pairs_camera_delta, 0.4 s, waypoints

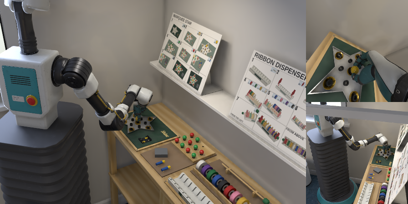R -87 90 2089, -1 87 49, -27 -47 84, 22, tips 15 29 124, 24 66 125, 6 66 126, -9 40 60, -21 39 54. Base. Camera 1160, 1 -87 -49

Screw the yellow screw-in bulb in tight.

position x=-2 y=+0 z=+0 rotation rx=-0.4 ry=+40.0 rz=+21.9 grip=-15 thumb thumb_x=+1 thumb_y=+11 thumb_z=-3 index index_x=+0 index_y=-5 index_z=-1 middle middle_x=+0 middle_y=-8 middle_z=-3 ring ring_x=-1 ring_y=+1 ring_z=-3 little little_x=+0 little_y=+1 little_z=-2 | base forward=+0 left=+0 turn_left=+0.0
